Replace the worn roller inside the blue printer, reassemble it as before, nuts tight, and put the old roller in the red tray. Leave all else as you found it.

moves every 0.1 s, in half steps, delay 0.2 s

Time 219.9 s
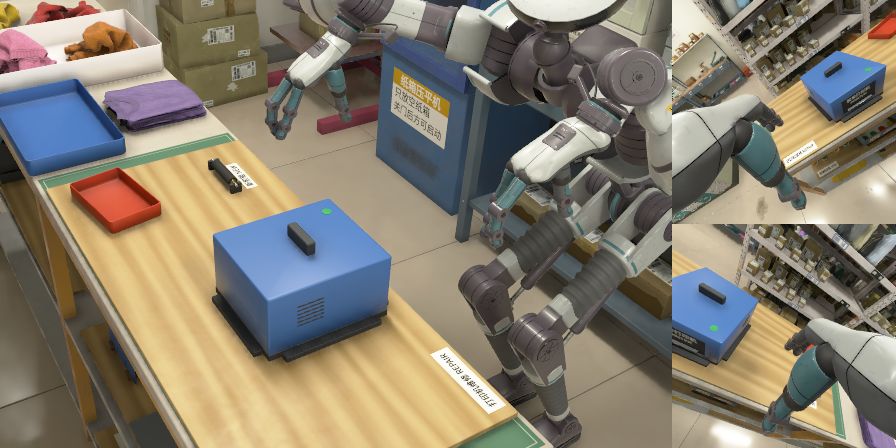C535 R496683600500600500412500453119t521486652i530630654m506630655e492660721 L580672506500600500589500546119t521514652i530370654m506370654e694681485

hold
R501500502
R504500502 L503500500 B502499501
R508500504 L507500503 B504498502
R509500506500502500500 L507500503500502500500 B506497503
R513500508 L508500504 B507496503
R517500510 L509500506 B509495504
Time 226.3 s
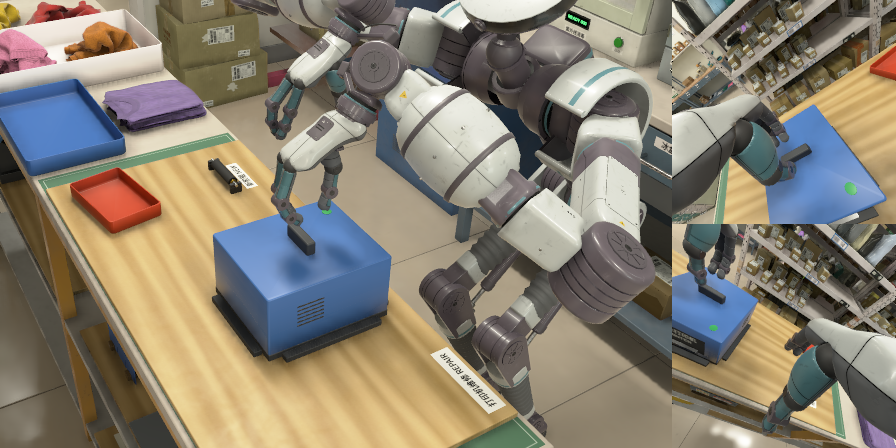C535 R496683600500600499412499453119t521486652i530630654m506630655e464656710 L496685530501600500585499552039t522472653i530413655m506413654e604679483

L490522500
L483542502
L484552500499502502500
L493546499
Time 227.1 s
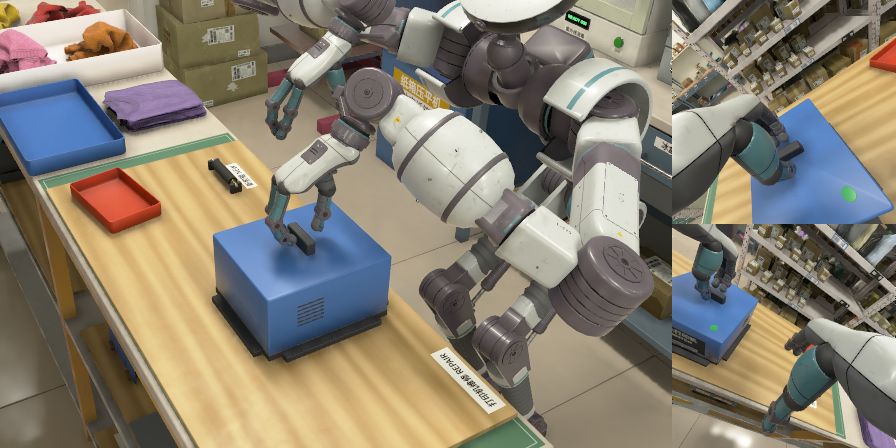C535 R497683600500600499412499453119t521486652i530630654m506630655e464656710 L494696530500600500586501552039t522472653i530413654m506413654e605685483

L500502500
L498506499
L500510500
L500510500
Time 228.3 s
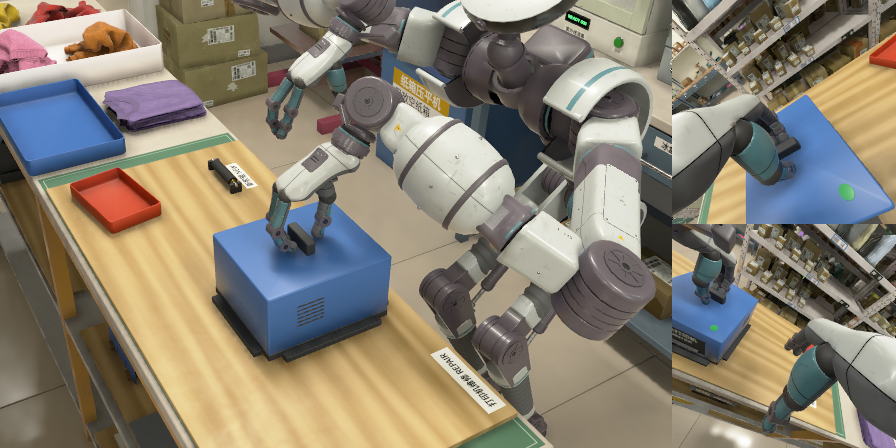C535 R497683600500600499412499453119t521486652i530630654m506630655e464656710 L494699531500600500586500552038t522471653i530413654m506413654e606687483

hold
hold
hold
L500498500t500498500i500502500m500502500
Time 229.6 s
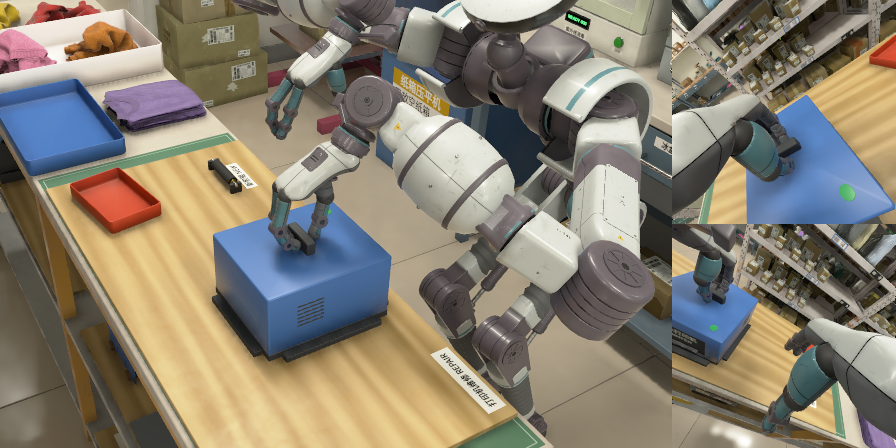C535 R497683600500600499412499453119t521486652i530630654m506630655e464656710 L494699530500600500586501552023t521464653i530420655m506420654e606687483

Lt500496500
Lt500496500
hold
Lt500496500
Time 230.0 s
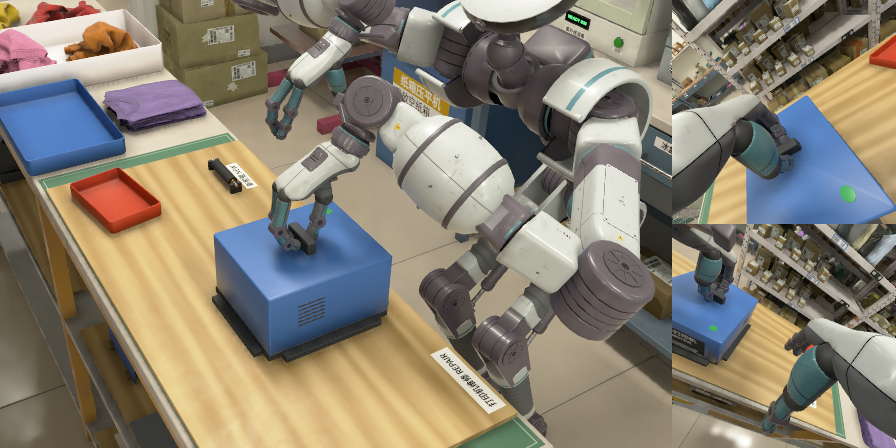C535 R497683600500600499412499453119t521486652i530630654m506630655e464656710 L494699531500600500586501552020t521460653i530420655m506419654e606687483

Lt500501500
Lt500495498i500504499m500502499
Lt501488496i500509498m500504499
Lt502479493i500515496m500508498
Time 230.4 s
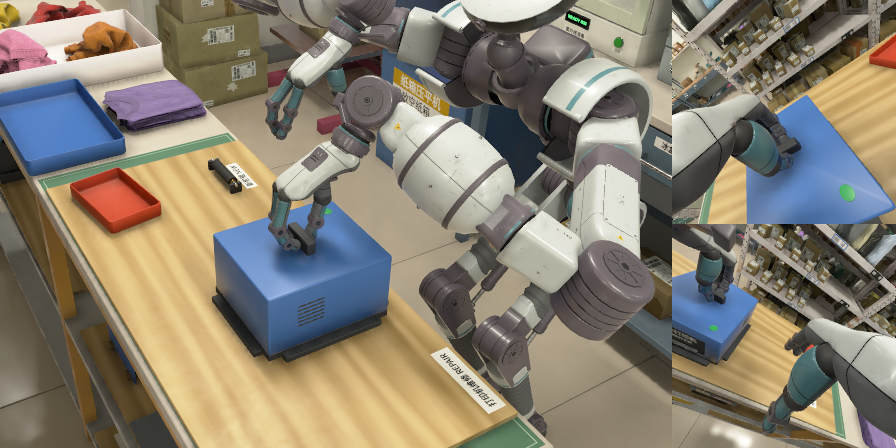C535 R497683600500600499412499453119t521486652i530630654m506630655e464656710 L494699531500600500586501552017t522457653i530419655m506419654e606687483

Lt502479493i500514496m500507498
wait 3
R499502494500506500500t500503501i500497501m500497500e502488491 L500478500
R499502489500514500500t500506501i500493501m500493500e503474480 L500452500
R497502482500524500500t500510501i500490501m500490500e507456469 L500418500
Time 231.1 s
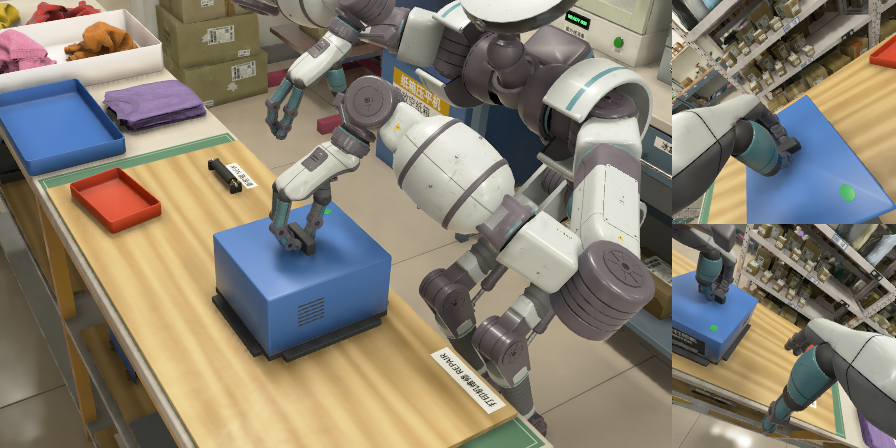C535 R497683600500600499412499453119t521486652i530630654m506630655e464656710 L494699531500600500586501552012t522455652i530422654m506421654e606687483

R495504478500532500500t500511501i500490500m500489500e510442462 L502392501
R496506476500536500500t500511500i500491500m500489500e513440452 L503386500
R496504473499538502500t500511500i500490500m500489500e516436448 L503392492e488430506
R494506472500538503500t500510500i500489500m500489500e517438447 L505420468e518436499
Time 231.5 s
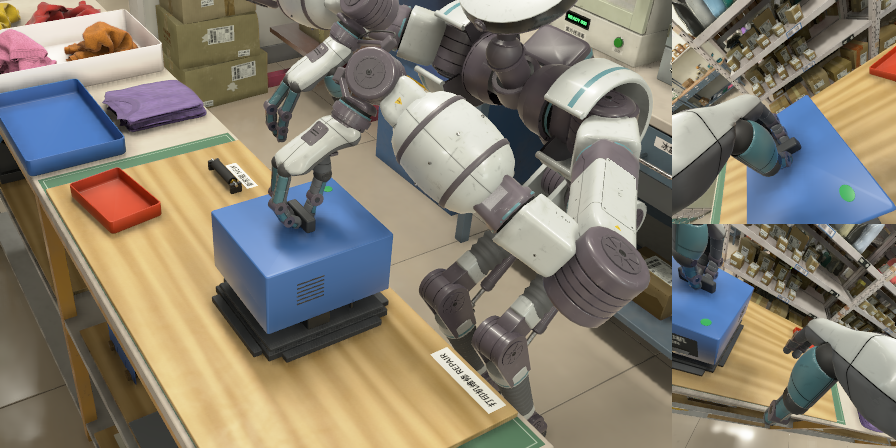C535 R496684597500600500405500468103t522496653i530619655m506620654e465648704 L494684530500600500586500552012t522454652i530422654m506421654e602680484

R494504472502538501500t500510500i500490500m500489500e513456442 L509446441e537460496
R498504470500536500500t500511500i500490500m500489500e512466440 L514476412502500501500e548494485
R495506471500536500500t500510500i500490500m500489500e521452445 L516492393e555510482
R495506471502538501500t500509500i500489500m500489500e521456445 L517500386e554514490
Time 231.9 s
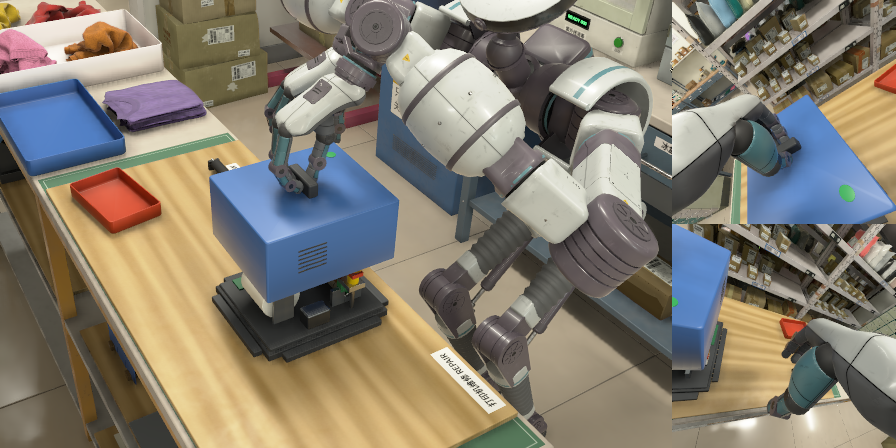C535 R495685591500600499400500496077t521509654i530606655m506606654e468636693 L495667524500600499586500551012t522454652i530422654m506421654e604668484

R496504473502538501500t500508500i500495500m500495500e515474440 L519498387e550512489
R496504473500536500500t500502500i500496500m500496500e515478443 L517496388e543510491
R494506472499536502500t500502500e526460449 L515496389e538506494
R496506473500538503500t500502499i500496499e526464449 L517500388e532506495
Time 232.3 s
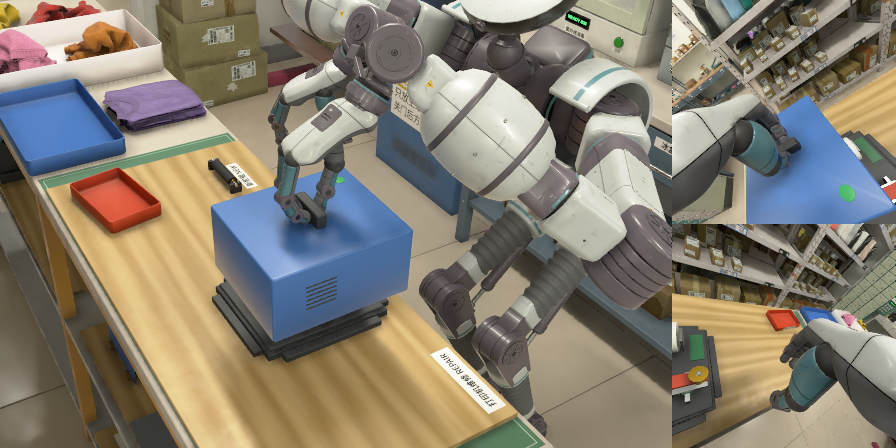C535 R494686585500600500403500524053t521521654i530594655m506594654e471628681 L498666500500600500586500551012t522454652i530422654m506421654e615670481

R496504473502538501500t501513498i500490498m500495499e521478448 L519498390e527506498
R494504472500536500500t500501500i501500500m499500500e526470452 L518504391
R494506472500536500500i500503500m500501500e529466454 L513514400e512518497
R496504473500538500500i500505501e523480452 L510540426e515530497
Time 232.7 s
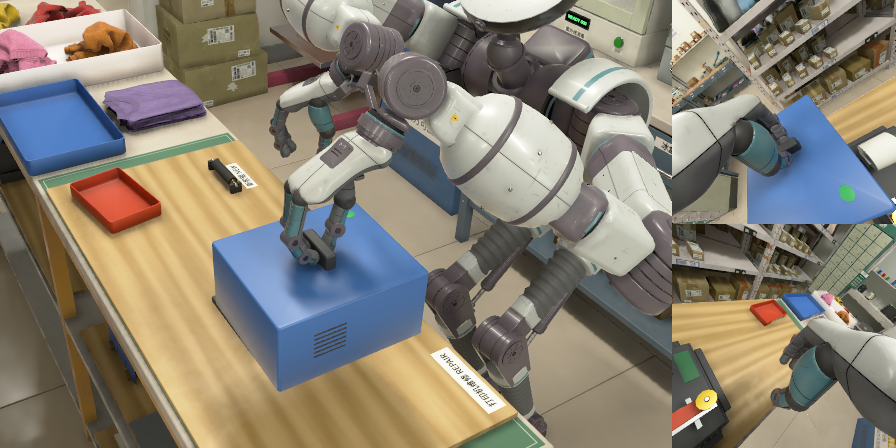C535 R493687579499600500413500550045t522525653i530589654m506591654e476622670 L502666476500600501586500551012t522454652i530422654m506421654e622672480

R494506475500538500500e525482453 L506570454e527536496
R494506475500534500500e531474458 L502594478e534540496
R496504476500532500500e527480460 L501604496e535544497
R500504474500530500500 L502602501i499514495m500507497e534542499
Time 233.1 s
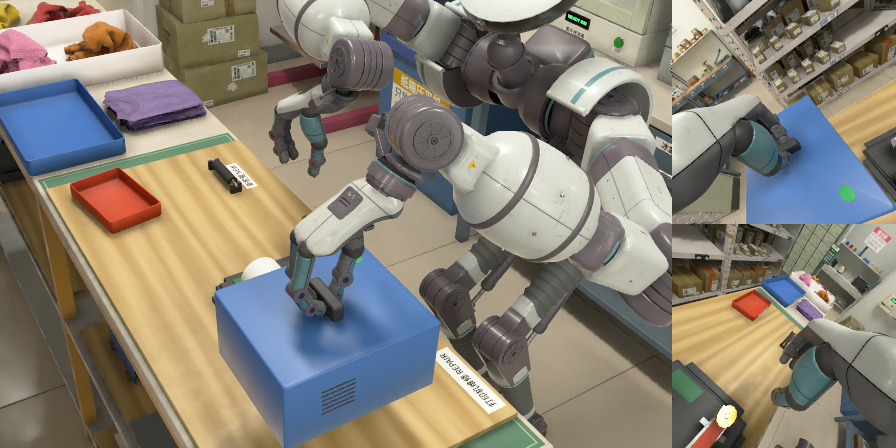C535 R491689573500600500431500572048t521524653i530592655m506592654e482617660 L504675459499600501586500551012t522454652i530422654m506421654e626677479

R505510465500526500500 L500592503e528534500
R518522445500522500500 L500568500
R530532430500520500500 L500540500500500500500
R533530437 L500514500
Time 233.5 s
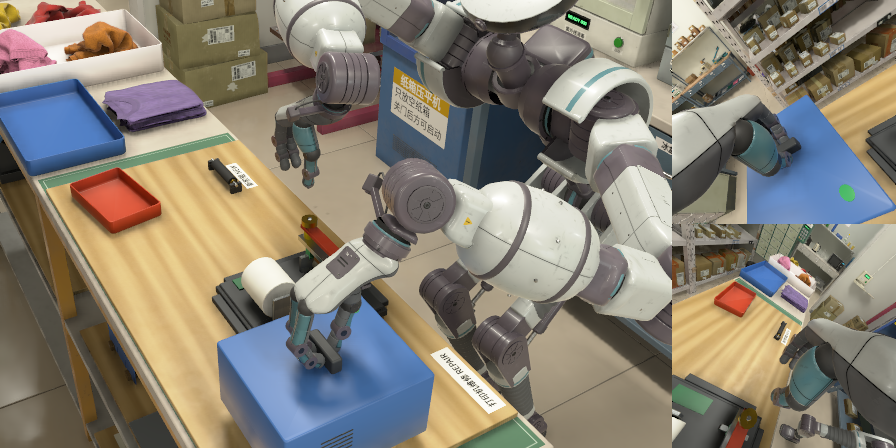C535 R491690568500600500447500585048t521524653i530592655m506592654e486615651 L504695459499600500586501551012t522454652i530422654m506421654e633686479

R525522456499504502500
R513508480 L502498501
hold
hold
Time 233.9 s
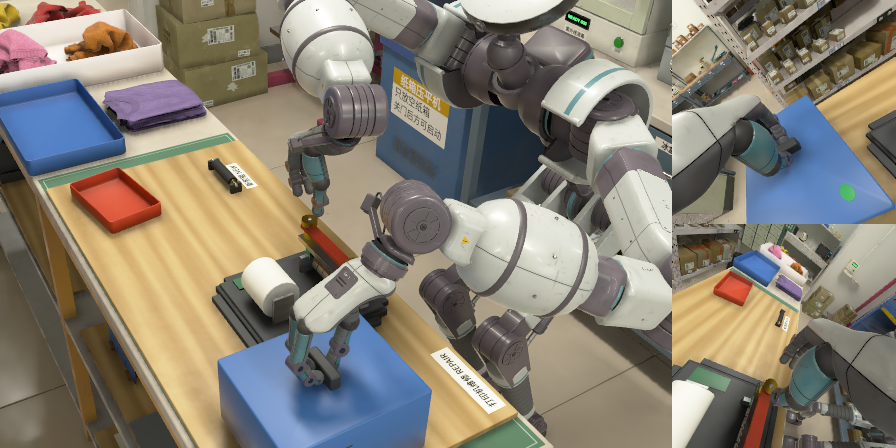C535 R497696555500600501457500590048t521523653i530592655m506592654e490620636 L504703459499600500586501551012t522455652i529422654m506422654e634688479

hold
R497514495 L500500500t502485495i500510497m501505498
R493528489 Lt501495498i500504499m500502499
R495536491e498514486 L500500500t500501500i500499500m500499500
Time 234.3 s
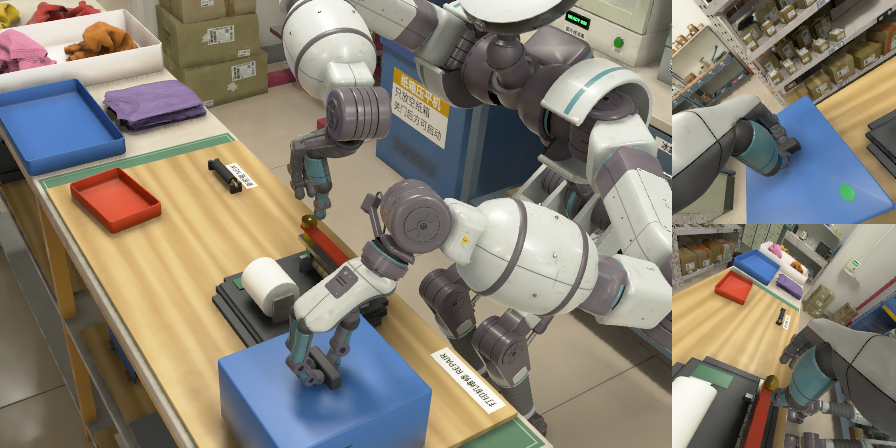C535 R498696553500600500457500590048t521523653i530592655m506592654e490620635 L504703459499600500586501551012t521455652i529422654m505422654e635688479

R497532495e500508490
R498520499e499506494 Li500499500m500499500
Re498504499 Lt500501500i500499500m500499500
R500500500 Lt500503500i500497500m500497500
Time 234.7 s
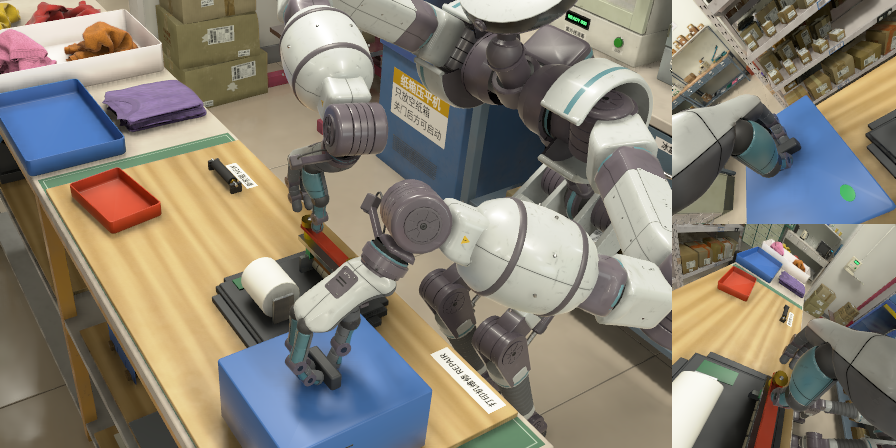C535 R497703551500600500457500590048t521523653i530592655m506592654e490623633 L504703459499600500586501551016t521457653i529420654m506420654e635688479

Lt500510500i500493500m500493500
Lt500514500i500490500m500490500
R500502500 Lt500514500i500490500m500490500
R500506500 Li500494500m500494500
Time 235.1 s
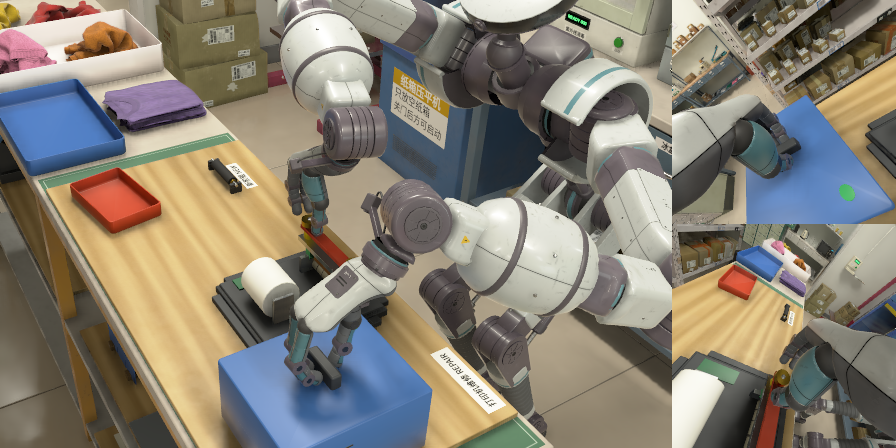C535 R497704551500600500457500590048t521523653i530592655m506592654e490623633 L504703459499600500586501551022t521460653i529417654m506417654e635688479

R500510500 Li500499500m500499500
R500512500
R500500500 Li500502500m500502500
hold
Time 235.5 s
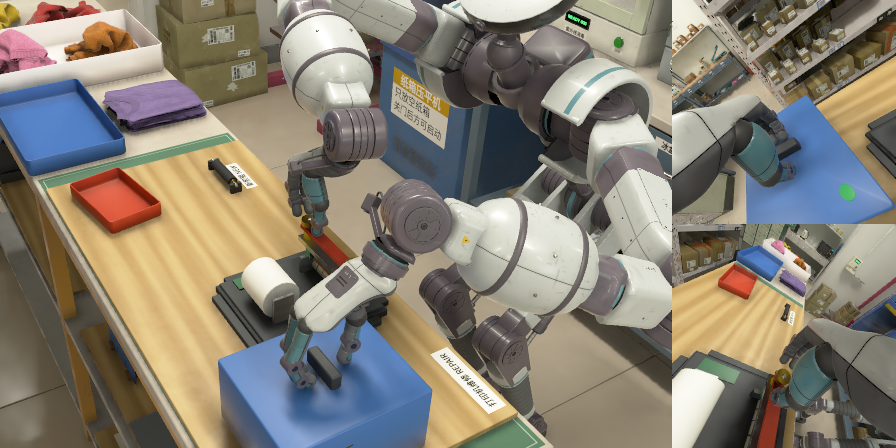C535 R497705551500600499457500590048t521524653i530592655m506592654e489624632 L504703459499600500586501551045t521473653i529408654m505408654e635688479

hold
hold
hold
hold
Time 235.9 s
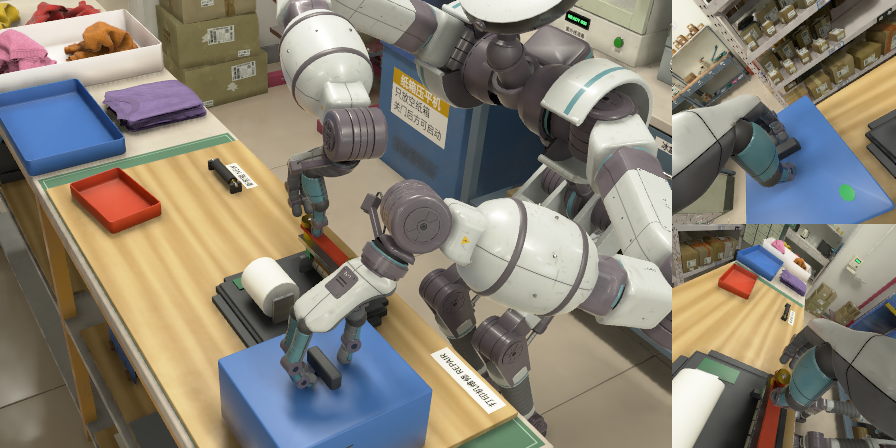C535 R497705551500600499457501590048t522523653i530592655m506592654e489624633 L504703459499600500586500551044t521474653i529410654m506410654e635688479

R498500499503500500500t500504500i500497500m500497500
R498498496t500506500i500495500m500495500
Rt500506500i500495500
Rt500505500i500495500m500495500
Rt500504500i500495500m500495500
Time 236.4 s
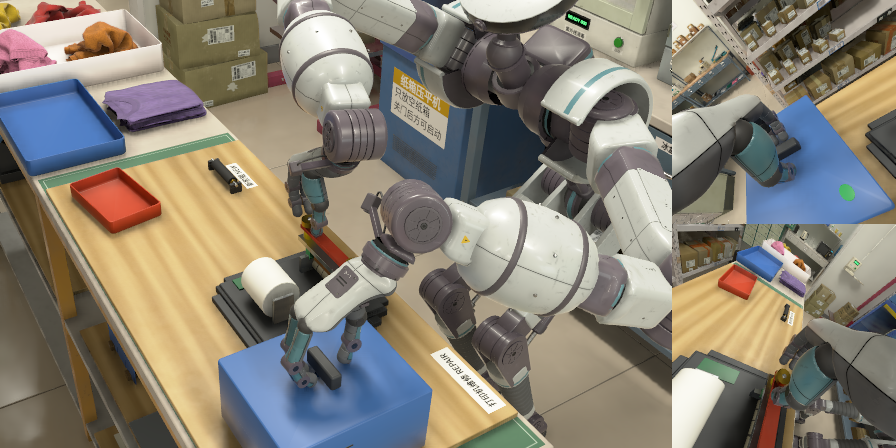C535 R497704551500600501457499590043t522526653i530589655m506590654e490624632 L504703459499600500586501551044t521474653i529410654m506410654e635688479

Rt500504500i500495500m500495500
Rt500504500i500495500m500495500
Rt499504500i500495500m500495500
Rt499504500i500495500m500495500
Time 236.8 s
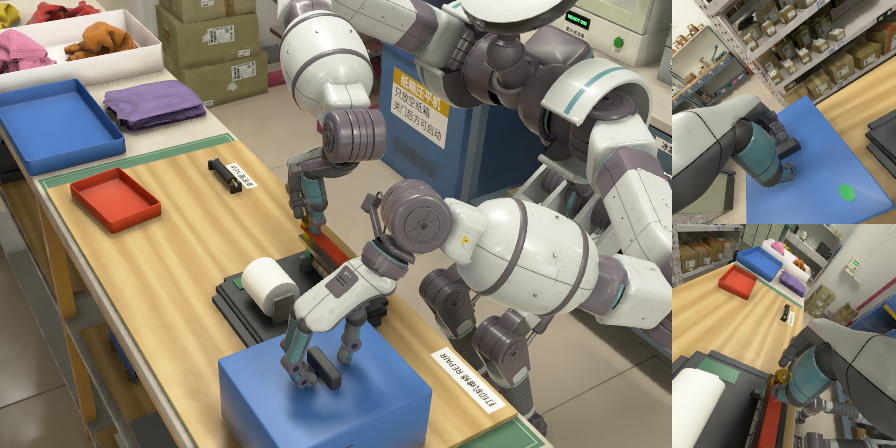C535 R496704551500600501457499590031t522532653i530583655m506584654e490624632 L504703459499600500586501551044t521474653i529410654m506410654e635688479

Rt500505500i500495500m500495500
Rt500500499i500499500m500495500
R500500500500498500500t501509498i500494498m500498499
R500502500500490500500t502527491i500483494m500493496
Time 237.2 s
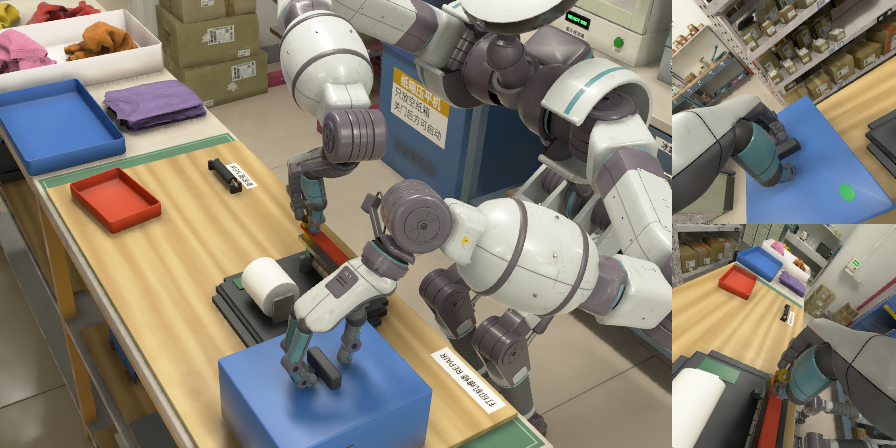C535 R496704551500600501457499590023t521535654i530578655m506578655e490624632 L504703459499600500586501551044t521474653i529410654m506410654e635688479

R500500500500478500500t504535487i499478491m500491495
R500500500500462500500i499479492m501490496
R502500501500444500500t503535486i499477491m501489495
R500500503498424499500t504539484i500474490m501487495e488482541
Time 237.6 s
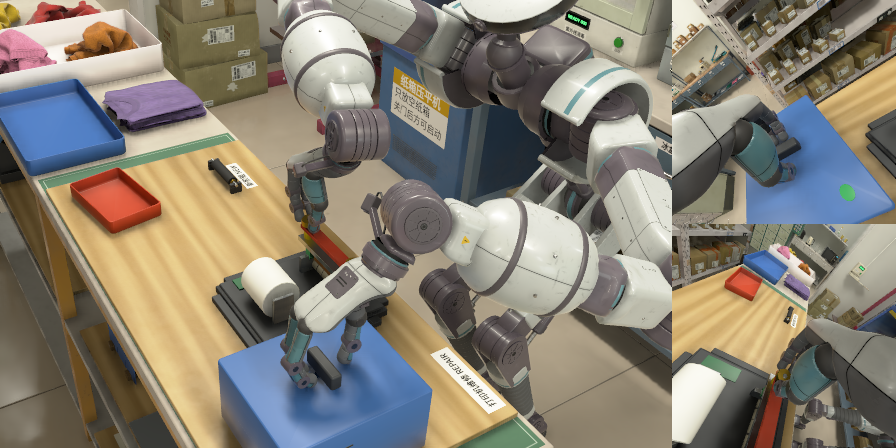C535 R496704551500600501450499586019t522538653i530576654m505577654e489624632 L504703459499600500586501551044t521474653i529410654m506410654e635688479

R500500503498410499500t504543481i499471488m501486494
R500500503500402500500t505544480m501485494e474486571
R500502503500400500500m501486494
R502502504498398499500i503471487e439544592
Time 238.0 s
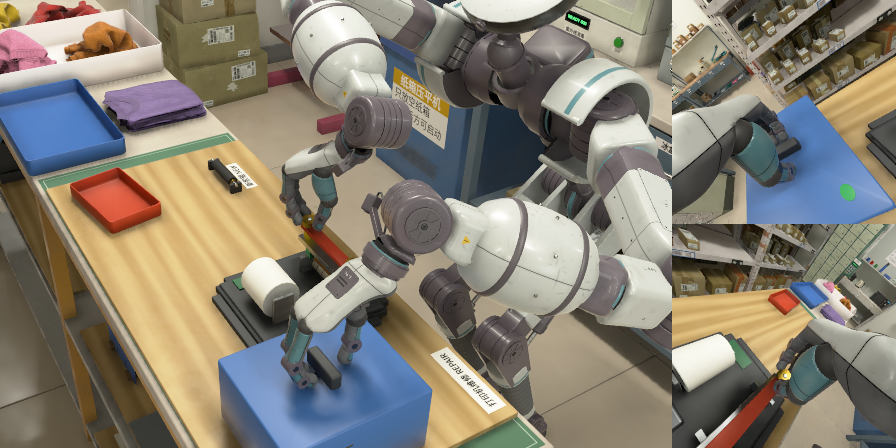C535 R497704551500600501413500550018t522538653i531575654m506576654e487621641 L504703459499600500586501551044t521474653i529410654m506410654e635688479

R501502506498400499500
R498502506500400497500t500543480i504470487
R499502504500400497500e455544608
R499502504497402498500
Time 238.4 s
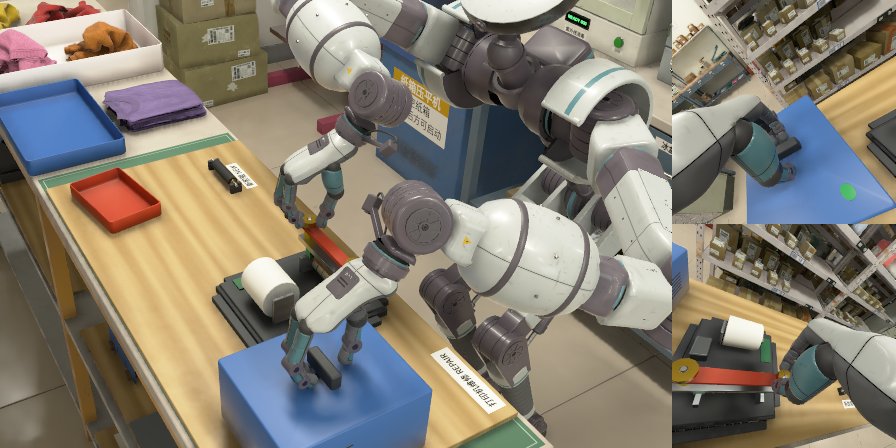C535 R497704550499600501402499478017t526538653i525576654m506574653e476626658 L504703459499600500586501551044t521474653i529410654m506410654e635688479

R498502503497404498500t499544479i499472487e466552593
R495502503498412496500
R494502501498418496500i495476489
R493502499498424496500i492492496m501482492e480554541
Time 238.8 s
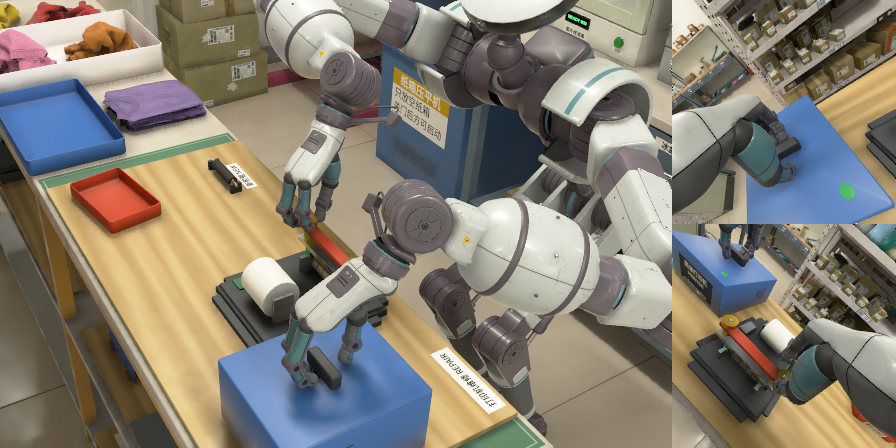C535 R497704551498600501441500419016t524538653i534573654m506576654e468636678 L504702459499600500586501551044t521474653i529410654m506410654e635688479

R491502498500426497500
R484500498498428499500t506540481i498483492m501483493
R484500495498428496500
R485502493500428497500e485566480
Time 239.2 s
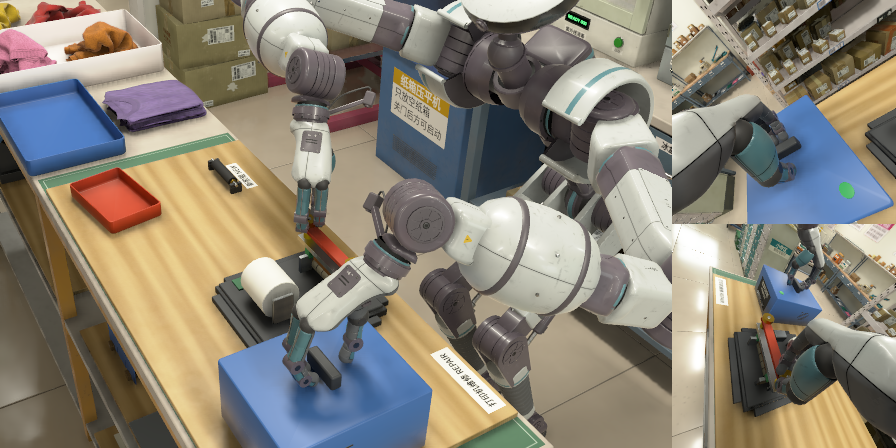C535 R499704552498600500495500400011t521541652i531566651m505579655e464646687 L505702459499600500586501552044t521474653i529410654m506410654e635688479

R483504492500428497500e489558466
R483502492500422497500e493556448
R482502493501414498500e496556431
R484502495501408498500t494529485i502477489m502486494e503548413
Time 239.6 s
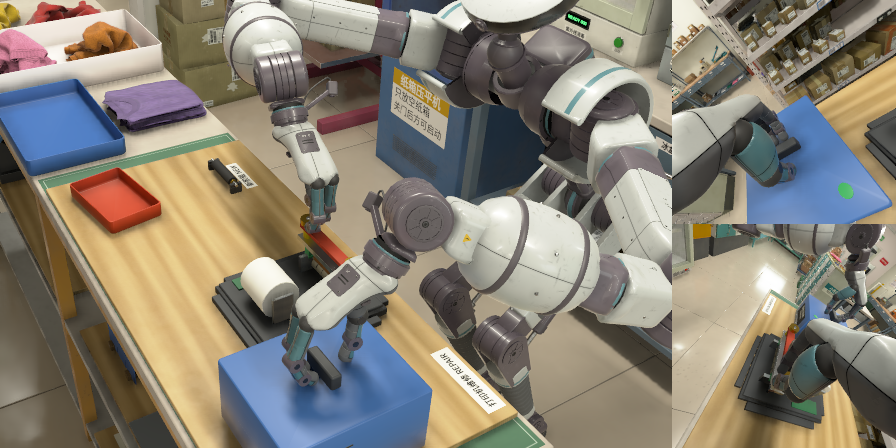C535 R499704552499600499541500409007t528545651i528567651m504577654e461659683 L504702459499600500586501551044t521474653i529410654m506410654e635688479

R485502496501404498500t493519490e510536401
R484502498501402498500t492519490i502475489m501490496e517524398
R486500499503400500500i503474488m500491497e525502395
R486500499502400501500t491518490i502472488e531488394
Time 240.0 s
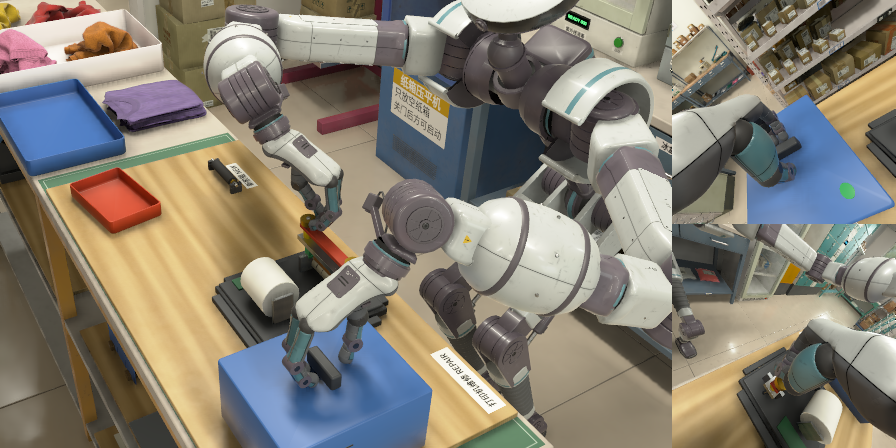C535 R498704551500600498592499460000t537565644i526569652m507566650e461669667 L504702459499600500586501552044t521474653i529410654m506410654e635688479

R487502497503400502500m500491497e536480401
R487504497503414502500t490519490i501469486e534460422
R487504494503434502500i500467485m500492496e531442445
R485504496503460502500m500493496e522452466
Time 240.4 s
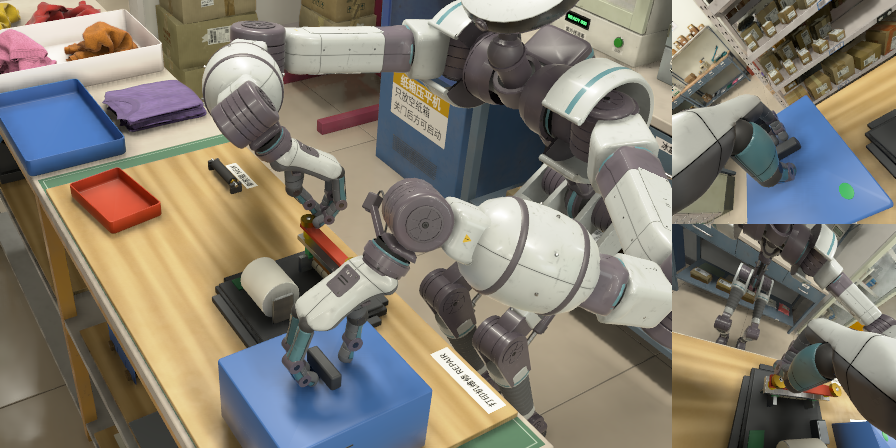C535 R498704551501600498595499532000t539567644i528572654m506563651e467669647 L504702459499600500586501551044t521474653i529410654m506410654e635688479

R485504496502482501500t490519489i501465484m501492496e511474486
hold
Ri500464483
Rt493519489i501466485
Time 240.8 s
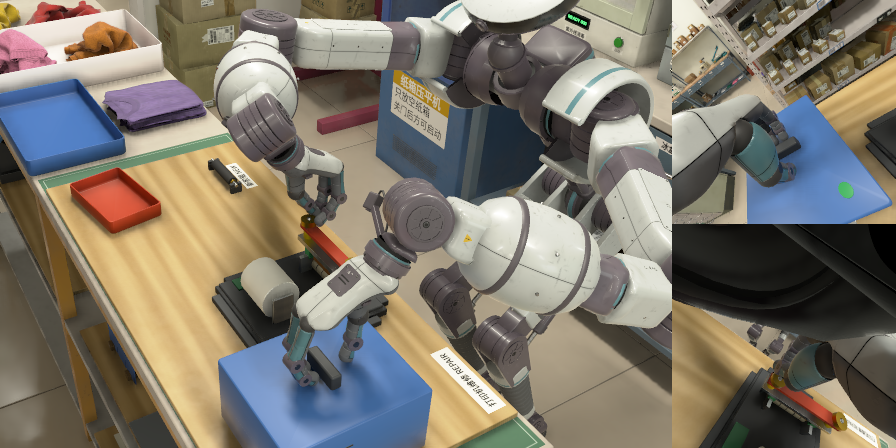C535 R498704552501600500579499561000t539568645i529573655m506561650e471660639 L505702459499600500586501551044t521474653i529410654m506410654e635688479

R485504496502506501500t491513492i501468486m500497498
R485502496502510501500t487492502i501487494m499509501
R485502496499518502500t487468508i501507498m499517502
R487500497499528502500t486463509i501512499m499523504
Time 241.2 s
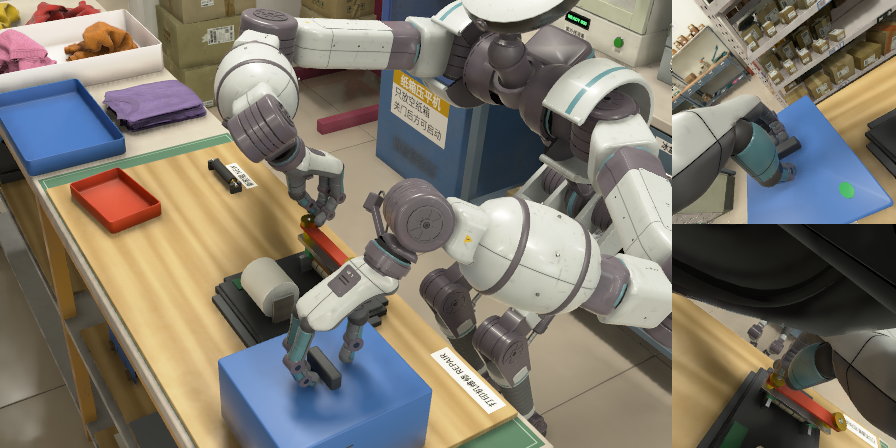C535 R498704551501600500579499561000t539569645i528573656m507560650e471660639 L505702459499600500586501551044t521474653i529410654m506410654e635688479

R491500495500540500500t485460510i502511500m499522504e488496531
R497506490500552500500t483458509m500512502e485496542
R503506492500570500500t484474501m500503500e477500564
R502500501498586499500t495496500e473492586
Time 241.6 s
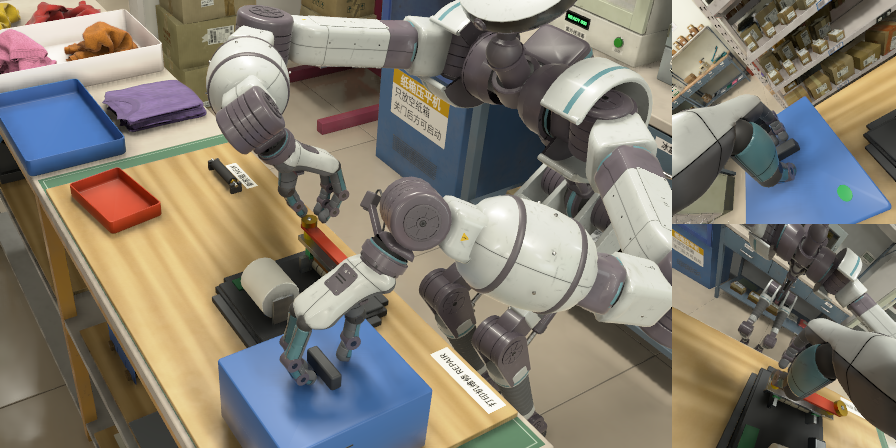C535 R496703552501600500590499544022t530541652i529583654m506583654e469660644 L504702460499600500586501551044t521474653i529410654m506410654e634688479

R499498507498596499500t500507500
R499498504497600500500t504511500e479478606
R500498500497600500500e488464605
R500498500497600498500e496452604
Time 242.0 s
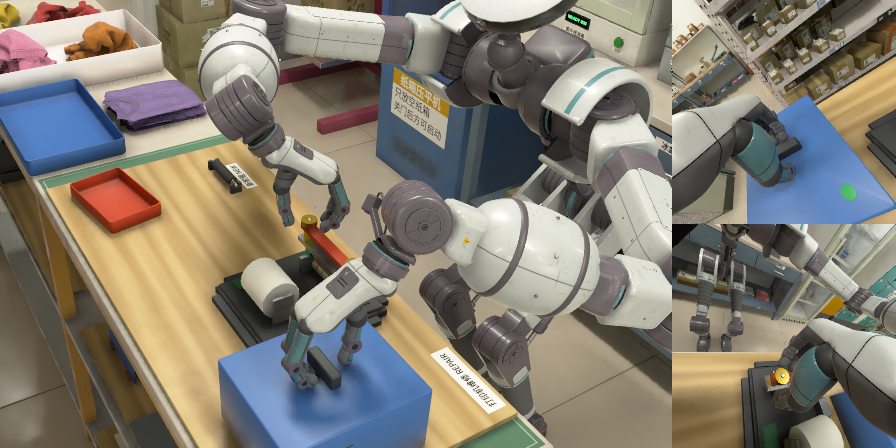C535 R497704551500600501599501487042t518523654i530586655m506586654e465658659 L504702459499600500586501551044t521474653i529410654m506410654e635688479

R500498500497596498500
R500498503496588499500e517428572
R502498501497580500500
R502498501497572500500e538400536
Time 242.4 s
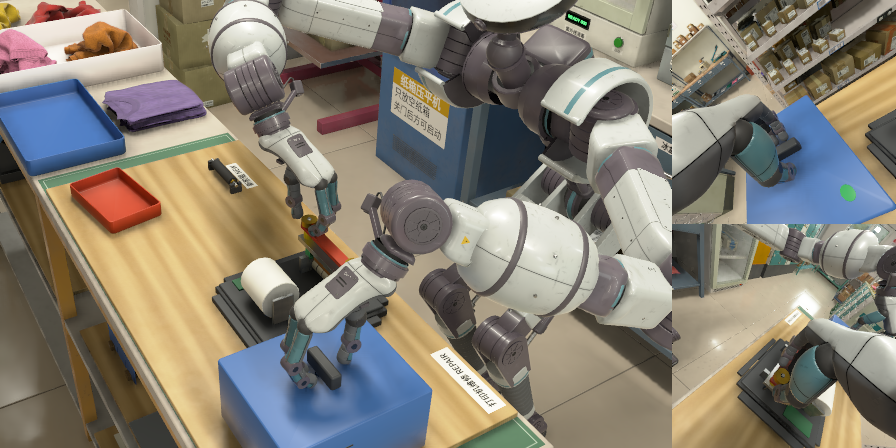C535 R496704551500600501566501424036t521530653i530586655m506586654e464648679 L504703459499600500586501551044t521474653i529410654m506410654e635688479

R502500501497566500500
R502498501497564500500
R500498500499562502500
R500498500499560502500e536442487
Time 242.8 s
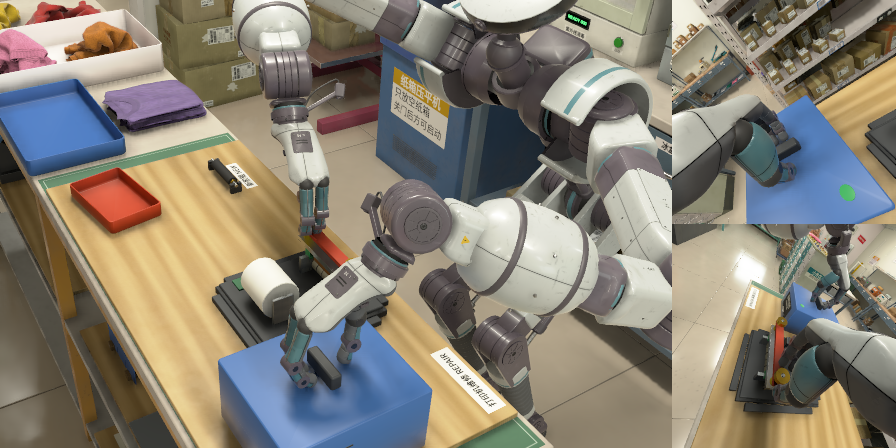C535 R496704551500600500517500402036t521530653i530586655m506586654e471628686 L504703459499600500586500551044t521474653i529410654m506410654e635688479

R500500500500560500500e508488486
R497502500500566500500e491518480
R498502499500574503500e480536464
R501500498500584503500e472556445
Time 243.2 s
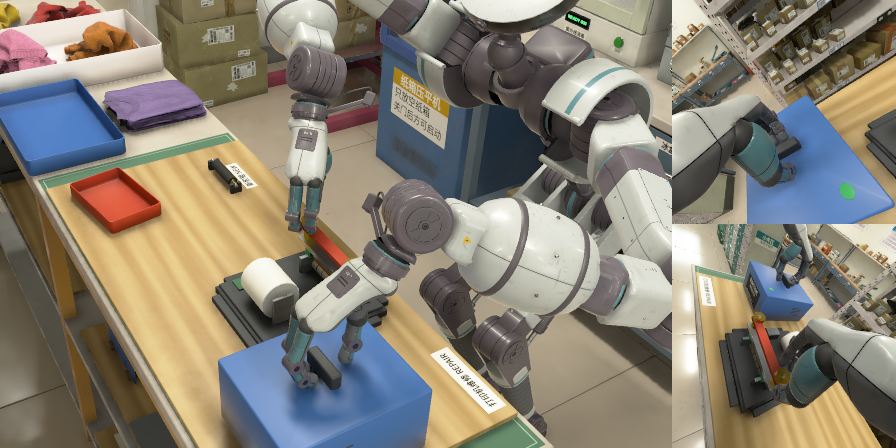C535 R497703551500600500473500404036t521530653i530586655m506586654e478616684 L504703459499600500586501551044t521474653i529410654m506410654e635688479

R502500497500592503500e470570422
R500500497500596503500e479572401
R500500497500598503500e496552392
R501502498503594502500
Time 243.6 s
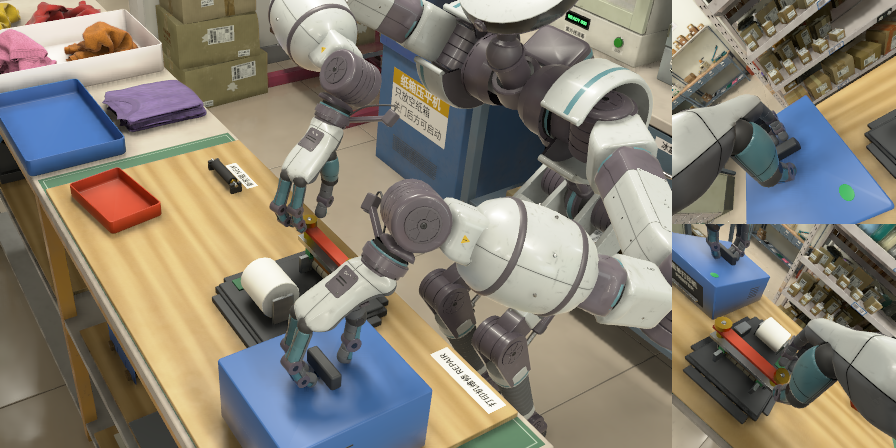C535 R496703551500600500429500429036t521530653i530586655m506586654e473627674 L504703459499600500586501551044t521474653i529410654m506410654e635688479

R503500500503576502500e533478417
R503498500503554502500e533468442
R502498501503528502500
hold
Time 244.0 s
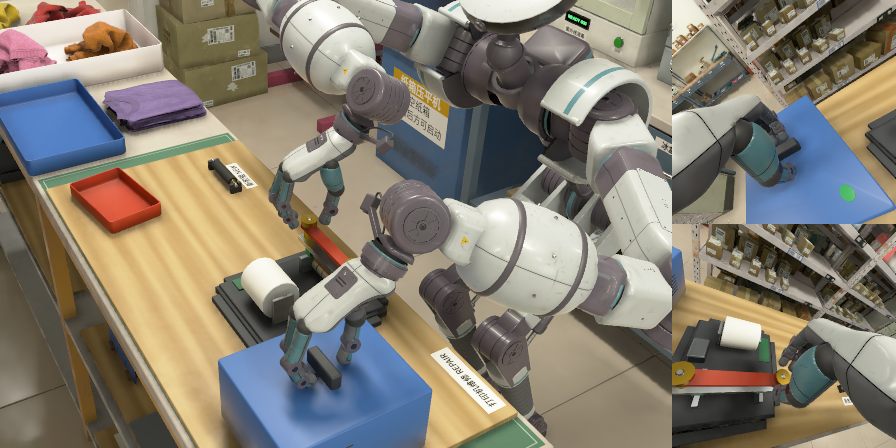C535 R496704551500600499400500495036t521530653i530586655m506586654e474632655 L504703459500600500586500551044t521474653i529410654m506410654e635688479

hold
hold
R501504498t500502500i500497500m500498500
R501510498498500499500t500505500i500495500m500496500
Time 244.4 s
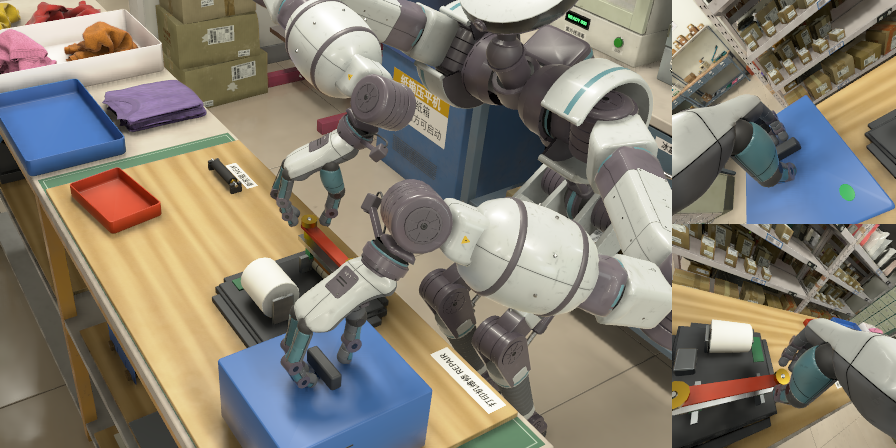C535 R496704551499600501400499508036t521530653i530586655m506586654e477630651 L504703459499600500586501551044t521474653i529410654m506410654e635688479

Ri500495500m500496500
R499504502t500505500i500495500m500496500
Rt500505500i500495500m500496500
Rt500499500i500495500m500496500
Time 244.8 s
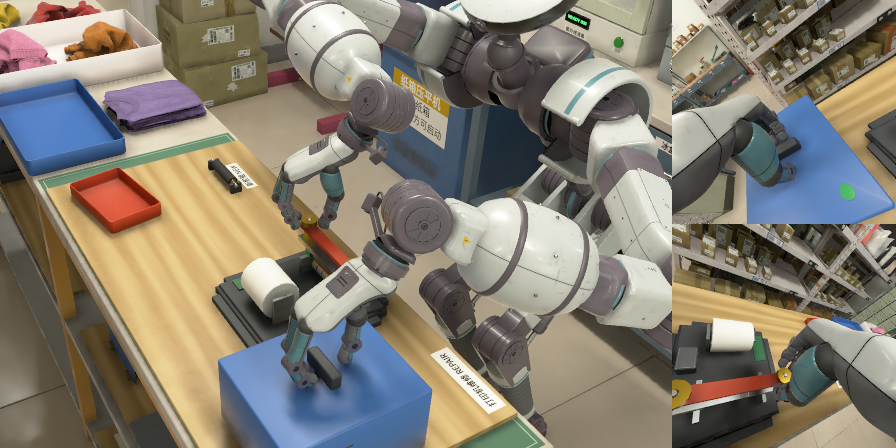C535 R497705551500600500400500508030t521533653i530582655m506583654e476631651 L504703459499600500586501551044t521474653i529410654m506410654e635688479

Rt500499500i500499500m500496501
Rm500496500
Rm500495500
Rm500494500
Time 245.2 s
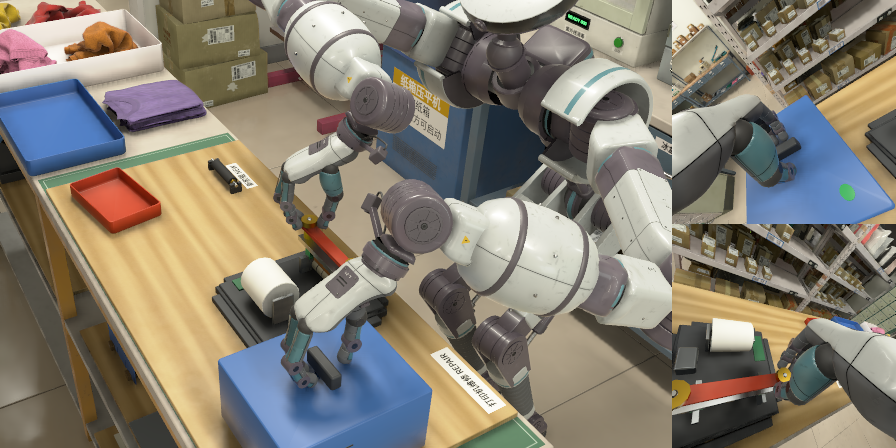C535 R496705551500600500400500508024t521534654i530579655m506578654e476631651 L504703459499600500586501551044t521474653i529410654m506410654e635688479

Rm500495500
Rt501511497i499493498m500498498
Rt503527492i499482494m500493496
Rt505541484i499473490m501488494
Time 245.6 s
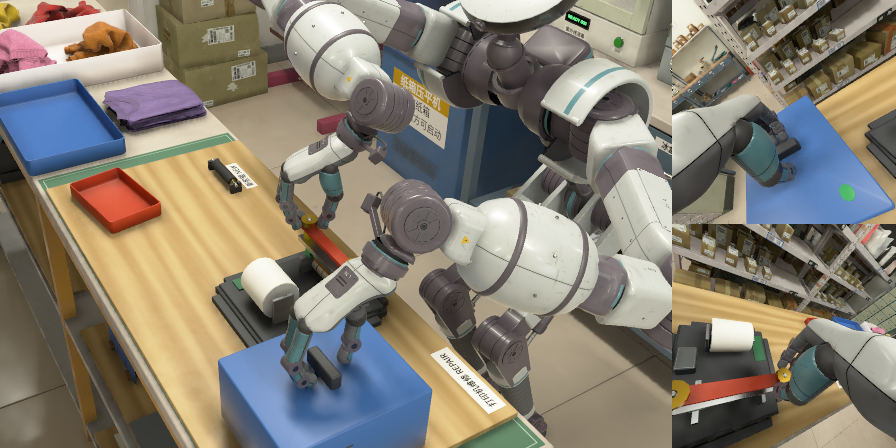C535 R496705551500600500400500508022t521534654i530579655m506573655e476631651 L504703459499600500586501551044t521474653i529410654m506410654e635688479

Rt503534487i499477491m501490495
Rt503533488i499478492m501490495
Rt503532488
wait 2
R500498500500478500500
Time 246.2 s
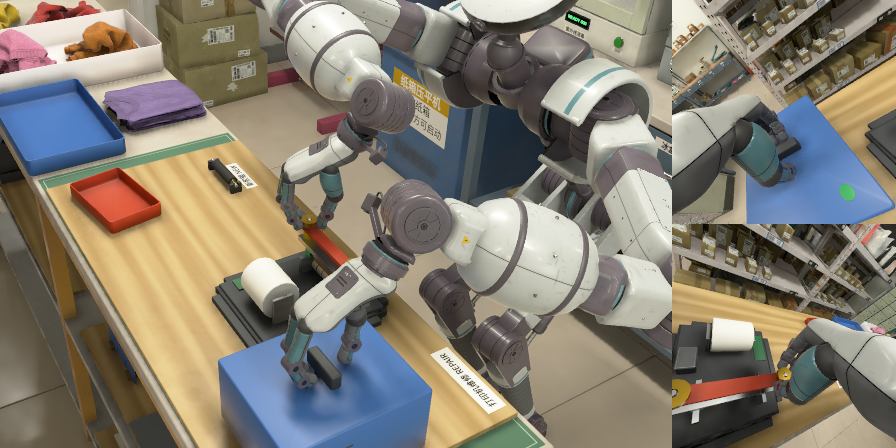C535 R497705551500600500400500508017t522537653i530577655m506573654e476631651 L504703459499600500586501551044t521474653i529410654m506410654e635688479

R500498500500456500500e485502542
R499498502500448500500
R499498502500448500500t504536486i499475490m501488495
R499500502498448499500t504540483i499472488m501487494e478516559
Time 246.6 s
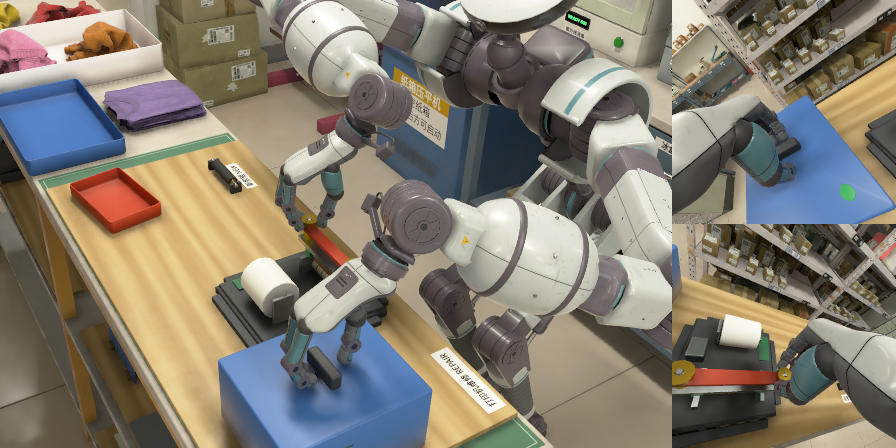C535 R497705551499600500401500487017t521537653i530577655m506573654e475631655 L504703459499600500586501551044t521474653i529410654m506410654e635688479

R500500500498446499500t505544480i498469486m501486493
R500500500498446499500
R500500497500448497500e480524553
R500500497500448497500i491474488
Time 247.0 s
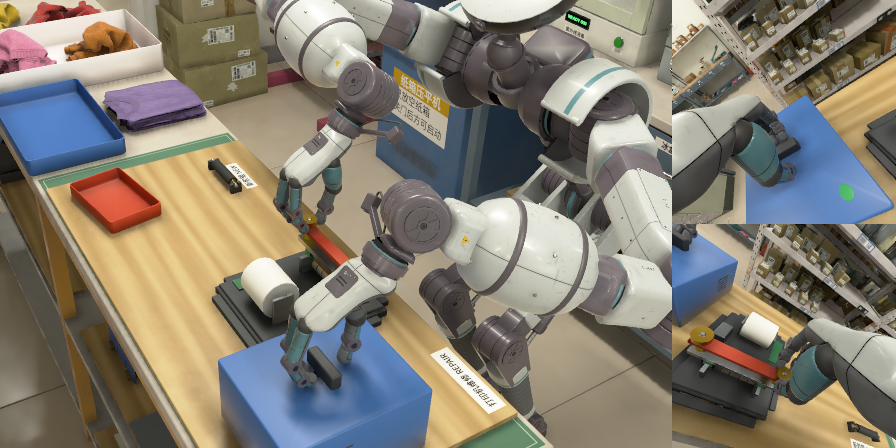C535 R497705551499600501413499450014t522539653i537575654m505571653e471634666 L504703459499600500586501551044t521474653i529410654m506410654e635688479

R501500496498450499500
R504500495498466499500t505544479i490471486m501491495
Rm500499500
R508500493501494496500t511542480i490467484
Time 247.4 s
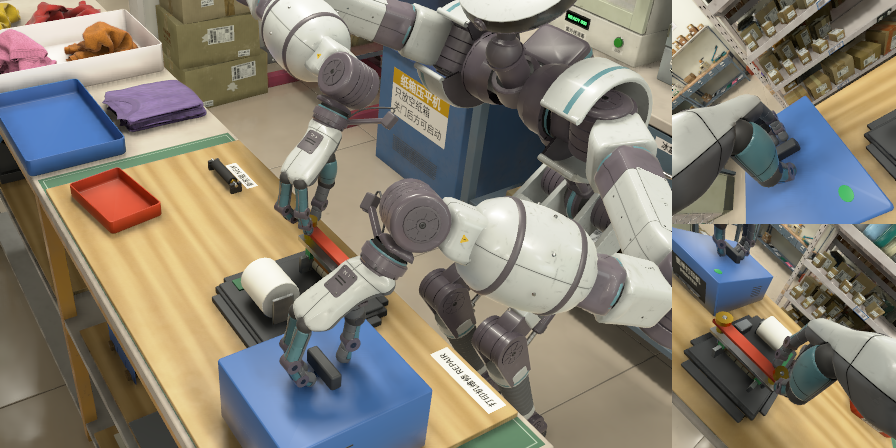C535 R495705552498600500435498424010t520539653i541576655m506562649e467639677 L504703459499600500586501551044t521474653i529410654m506410654e635688479

hold
hold
R505498494501504498500t509532488i498473489m501498500
R505496494501512498500t503512497i499491497m500499500e508484483
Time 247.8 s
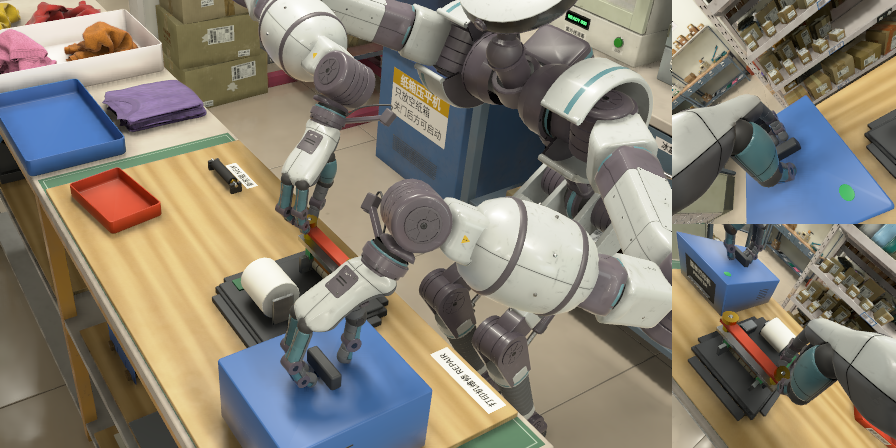C535 R496705552499600500438499422011t517540652i531579655m505565651e466641679 L504703459499600500586501551044t521474653i529410654m506410654e635688479

R505494494500522500500t500499500i499500500m500501500
R505492494500532500500i501500500
R505492494500544500500i500501500m500502500
R505496494500558500500t501500499e523466439
